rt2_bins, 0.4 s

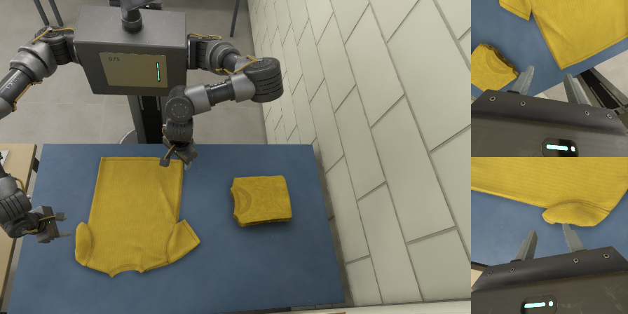R 605 -247 885, -16 34 -93, 92 38 -2, 51. L 442 154 1082, 0 0 -100, -71 -70 0, 60. Base. Camera 926 159 2075, -44 17 -88, 7 99 15

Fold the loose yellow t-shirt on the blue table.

0 121 135 122 113 124 78 137 128 128 128 128 128 128 117 128 128 128
